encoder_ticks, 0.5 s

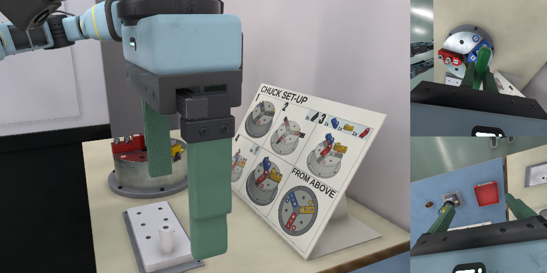R joints 3 113 16 125 -66 84 -142, 312 -388 300, 0 0 -100, 0 100 0, 110. L joints 108 60 -90 102 -84 96 138, 446 339 249, 0 -1 -100, 100 9 0, 17. Torso joints 510. Base. Camera 255 -598 413, 34 89 -31, 93 -36 -2
2087,3332,2228,3469,1296,3009,433,110,3273,2731,1026,3213,1091,3137,3614,17,510,0,0,2048

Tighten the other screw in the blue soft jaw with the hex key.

2091,3330,2228,3470,1296,3011,433,110,3265,2729,1038,3215,1086,3142,2885,0,510,0,0,2048
